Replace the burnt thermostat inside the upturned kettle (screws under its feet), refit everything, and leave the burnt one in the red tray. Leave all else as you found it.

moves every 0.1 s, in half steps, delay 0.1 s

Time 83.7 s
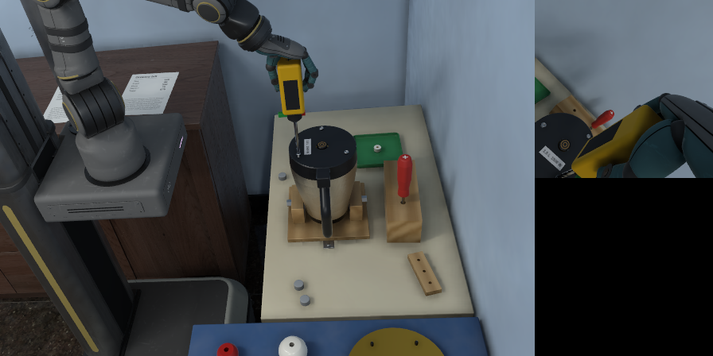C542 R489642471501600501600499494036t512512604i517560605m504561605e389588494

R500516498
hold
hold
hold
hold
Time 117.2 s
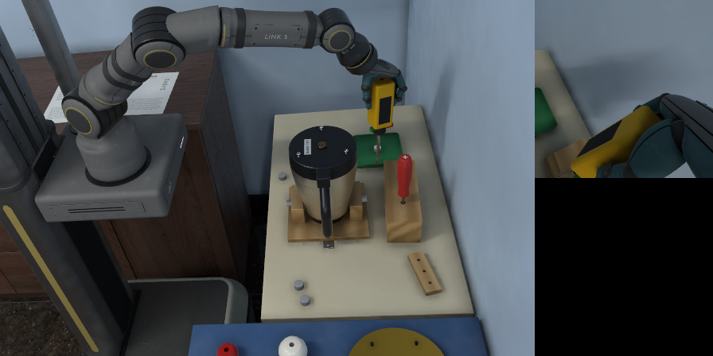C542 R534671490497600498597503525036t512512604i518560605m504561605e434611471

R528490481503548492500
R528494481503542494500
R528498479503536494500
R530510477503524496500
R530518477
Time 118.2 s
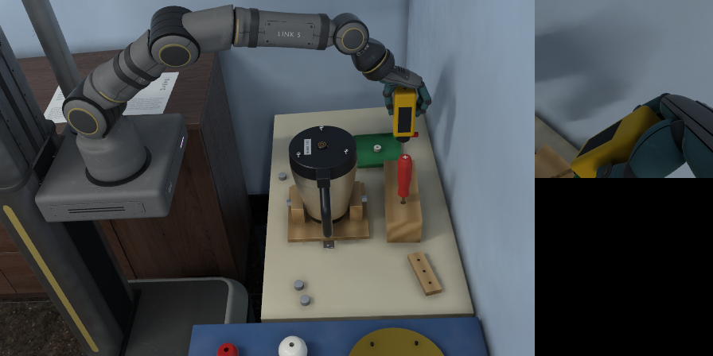C542 R544673484502600501599498488036t512512604i518560605m504561605e439615478

R498504500
R496510499e501502492
R496514499
R498514500
R498516498
R498516500
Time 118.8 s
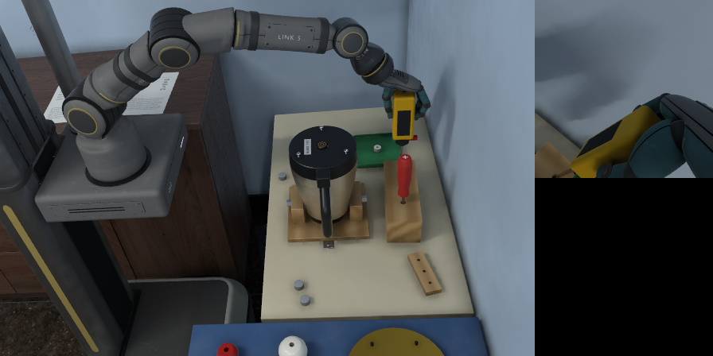C542 R543675483502600501599498488036t512512604i518560605m504561605e439616477

R498512500
hold
hold
hold
R500506498
R500516498
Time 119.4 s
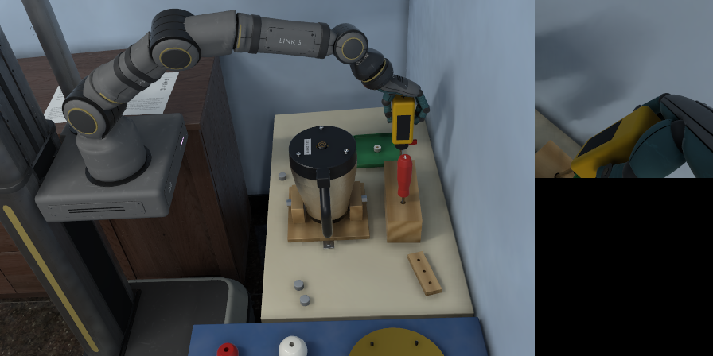C542 R543678484502600501599498488036t512512604i518560605m504561605e439616477

R498530498
R498538498
R498544500
R498544500
R500540500
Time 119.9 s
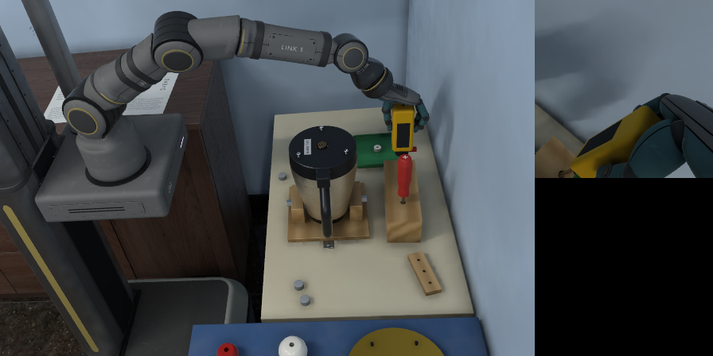C542 R543684483502600501599498488036t512512604i518560605m504561605e440618477

R498536498
R498530498
R498524500
hold
R500504500
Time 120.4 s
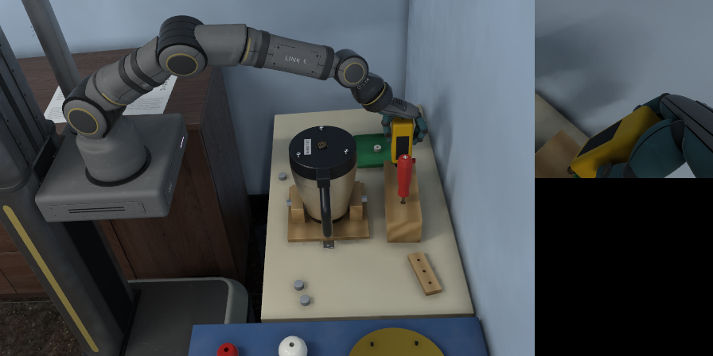C542 R543692483502600501599498488036t512512604i518560605m504561605e442620477

hold
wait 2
R498498498t501518497i500488497m500493498
Rt501500500i500499500m500499500
Rt500499500i500501500m500501500
Rt500499500i500501500m500501500
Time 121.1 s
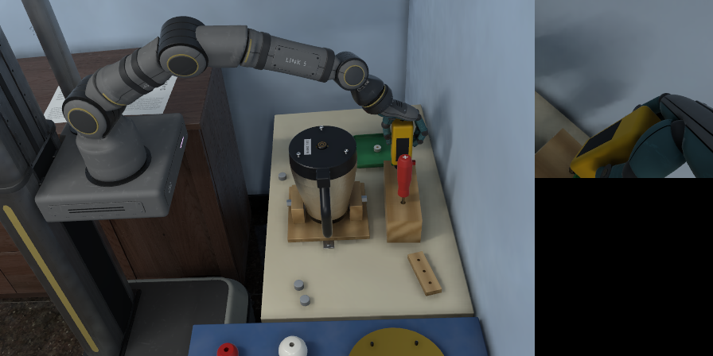C542 R543692483502600501599498488038t513511604i518562606m504562606e442620477

R500500500t500499500i500502500m500502500
Rt500498500i500502500m500502500
Rt500494499i500508499m500508499
Rt500489500i500512500m500511500
Rt500487500i500513500m500513500
Rt500488500i500517500m500516500
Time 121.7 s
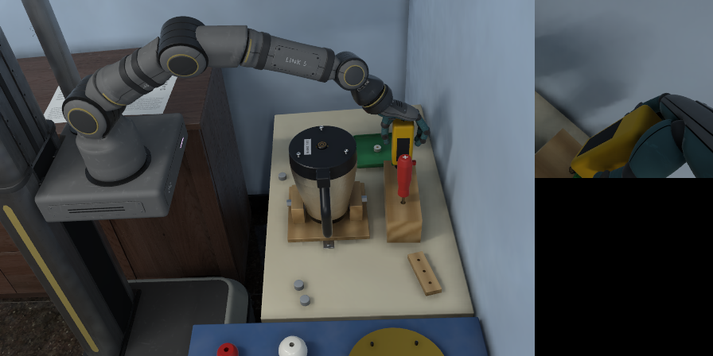C542 R543692483502600501599498488054t513504604i518571605m504571606e442620477

Rt500490499i500514499m499515500
hold
hold
hold
hold
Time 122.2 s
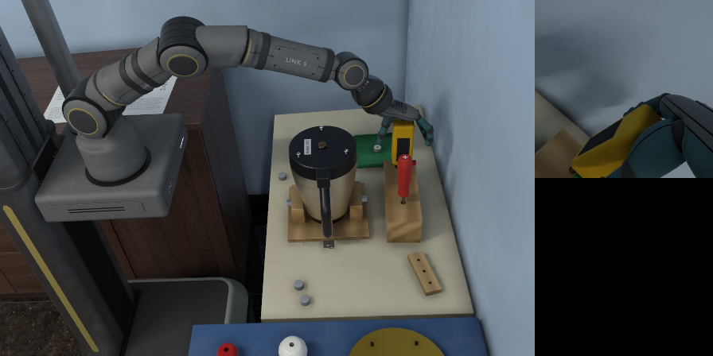C542 R543692483502600501599498488080t513490603i518589604m503589605e442620477

Rm500500499
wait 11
R500486498t500510501i500492501m500494500
R500468498t500515501i500486501m500488500
R500444498t500514500i500486500m500487500
R498424500t500502500i500497500m500496500
R498410500t500510500i500494500m500495500
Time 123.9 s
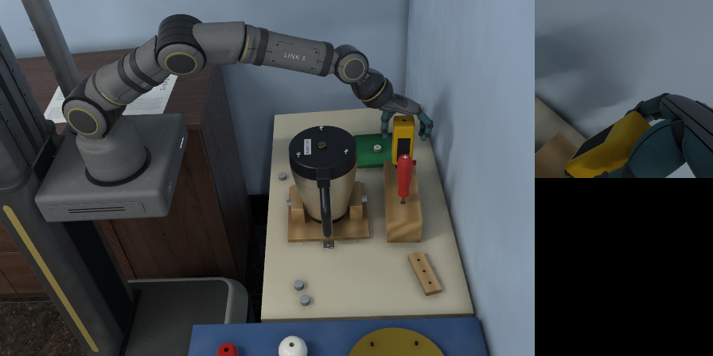C542 R543687483502600501599498488059t513504604i518575605m503577605e441619477

R496406497t500503500i500497500m500498500
R480420486t500502500i500499500
R458440474t500499500i499500500m500497500
R428460457500494502500i500499500
R407470443500486502500i500499500
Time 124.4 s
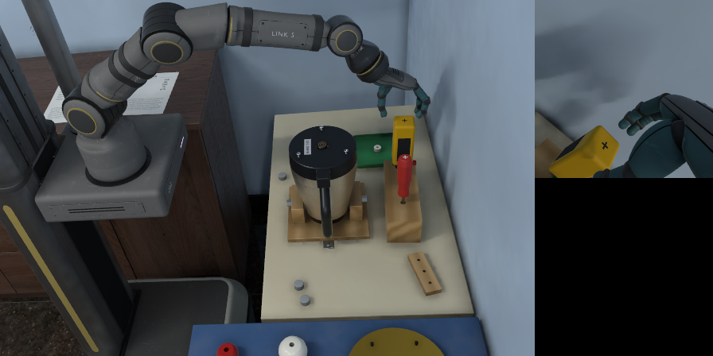C542 R540672481502600501599498488054t513507605i517573605m503574605e436613476

R391480436500478502500
R384488431500472502500
R382498430498470502500e400456444
R382504430498468502500
R390508434497468504500
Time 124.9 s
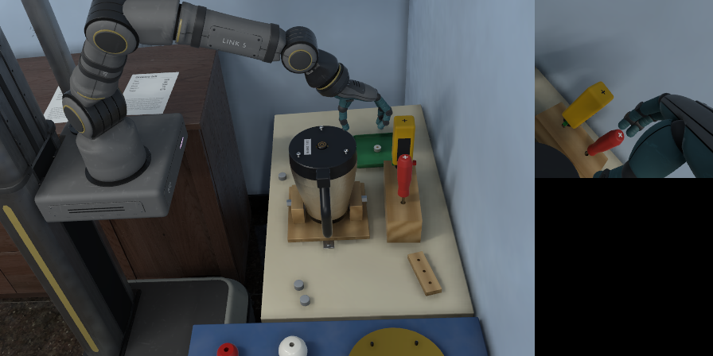C542 R518669469502600501600498504053t513507605i518572605m503573605e418600468

R399508439499470504500
R419510453500476502500
R441512465500482502500
R465510480
hold
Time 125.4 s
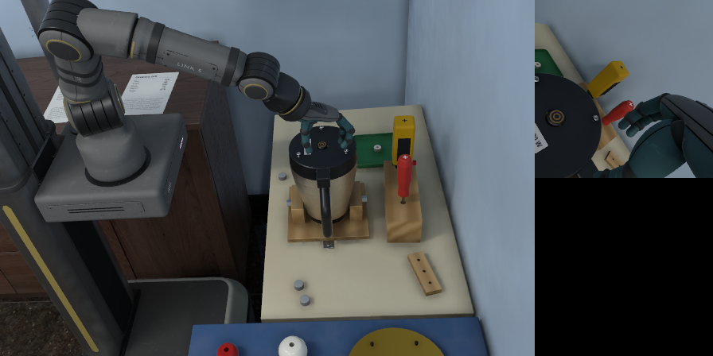C542 R501671459501600500598500521053t513507605i518572605m503573605e403597460

hold
hold
hold
R501508496502508500500
R501518492502518500500
R502528490500530500500
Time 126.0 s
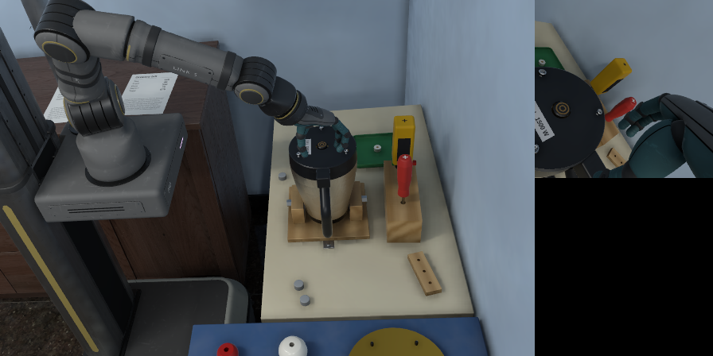C542 R499672458500600500598500520053t513507605i518572605m503573605e402597459

R502536488500536500500
R502536490500536500500
R502538490500532500500
R501544492500522500500
R501554496
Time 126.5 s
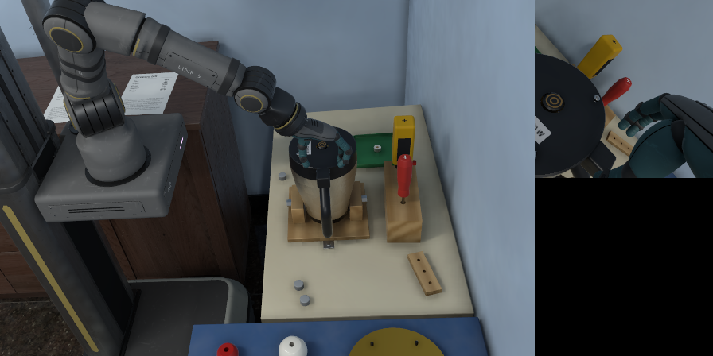C542 R500679456500600500600500498053t513507605i518572605m503573605e405595464

R500556498
R500550498
R500534500
hold
hold
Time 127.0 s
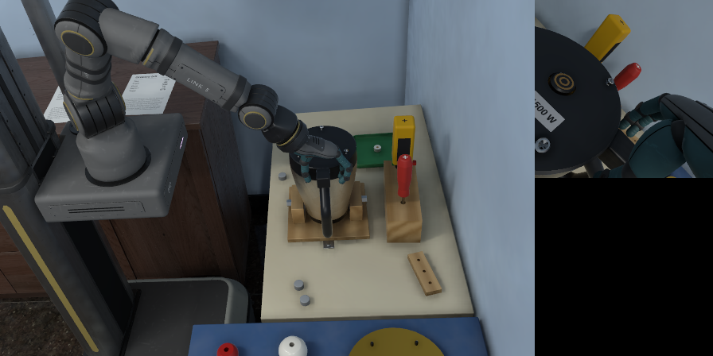C542 R500688455500600500600500495053t513507605i518572605m503573605e409597463

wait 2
Rt500505500i500495500m500495500
hold
Ri500495500m500495500
Rt500504500i500495500m500495500
Rt500504500i500495500m500495500
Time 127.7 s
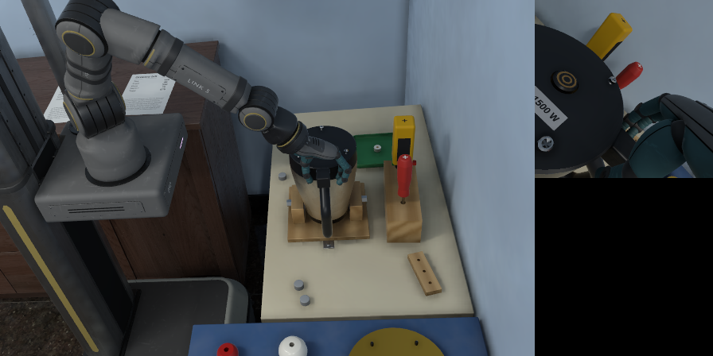C542 R500689456500600500600500495044t513511605i518567605m503568605e409597463

Rt500504500i500495500m500495500
Rt500504500i500495500m500495500
Rt500504500i500495500m500495500
Rt500504500i500495500m500495500
Rt500504500i500495500m500495500
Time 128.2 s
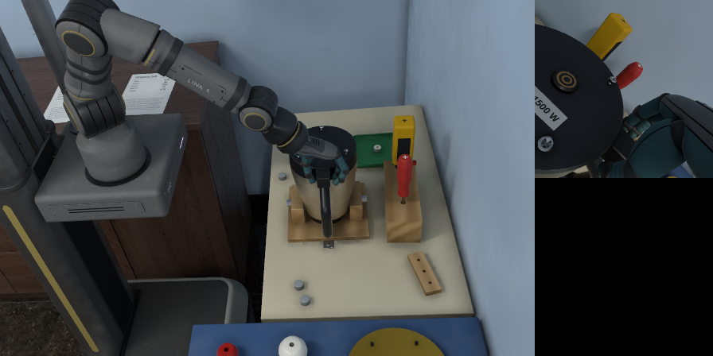C542 R500689456500600500600500495030t513517605i518559605m503560605e409597463

Rt500505500i500495500m500495500
Rt500505500i500494500m500495500
Rt500502500i500498500m500499500
Rt500509498i500494498m500498499
Rt501518495i500490496m500496498
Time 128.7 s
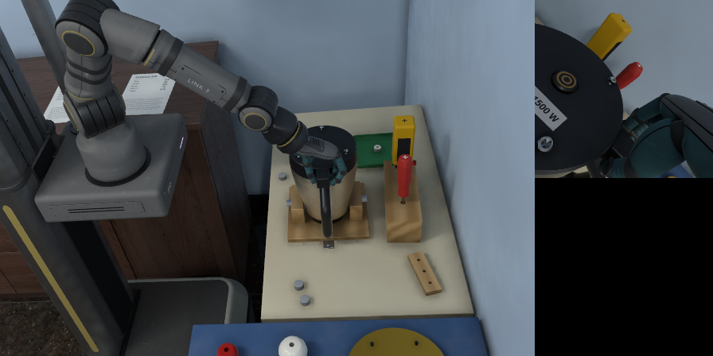C542 R500689456500600500600500495023t513519605i518554606m503555606e409597463

Rt502522493i499487495m500494497
hold
Rt502521493i499485495m501492497
R500500498504502501500
R500498498510502500500
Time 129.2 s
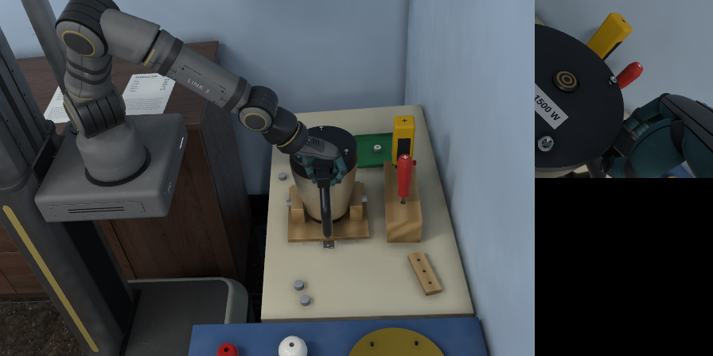C542 R500689456500600500600500495020t513521604i517554605m503555605e409598463

R501494496516500499500
R501490496518500499500
R499484496516500499500
R500478498
R500476500
